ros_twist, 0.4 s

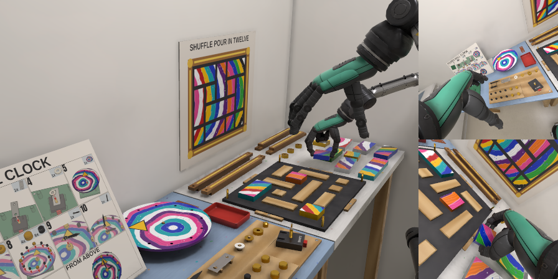R 401 -338 63, 1 0 -100, 100 -6 1, 45, tips 15 17 124, 24 77 125, 7 77 125, -10 41 60, -21 39 54. L 377 309 337, 0 0 -100, -100 0 0, 96, tips 15 12 123, 21 -106 124, 4 -106 125, -13 -107 122, -28 -104 102. Base. Camera 364 1119 574, 26 -91 -32, -96 -28 1

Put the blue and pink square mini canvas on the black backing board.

right_twist: {linear: {x: -0.050, y: 0.159, z: 0.003}, angular: {x: -0.01, y: 0.00, z: 1.30}}
right_gripper: {position: 0.030}
right_thumb: {thumb_x: 0.000, thumb_y: 0.000, thumb_z: 0.000}
right_index: {index_x: 0.000, index_y: 0.000, index_z: 0.000}
right_middle: {middle_x: 0.000, middle_y: 0.000, middle_z: 0.000}
right_ring: {ring_x: 0.000, ring_y: 0.001, ring_z: -0.003}
right_little: {little_x: -0.001, little_y: 0.002, little_z: -0.004}
left_twist: {linear: {x: 0.000, y: 0.000, z: 0.000}, angular: {x: 0.00, y: 0.00, z: 0.00}}
left_gripper: {position: 0.096}
left_thumb: {thumb_x: 0.000, thumb_y: 0.000, thumb_z: 0.000}
left_index: {index_x: 0.000, index_y: 0.000, index_z: 0.000}
left_middle: {middle_x: 0.000, middle_y: 0.000, middle_z: 0.000}
left_ring: {ring_x: 0.000, ring_y: 0.000, ring_z: 0.000}
left_little: {little_x: 0.000, little_y: 0.000, little_z: 0.000}
cmd_vel: {linear: {x: 0.000, y: 0.000}, angular: {z: 0.000}}
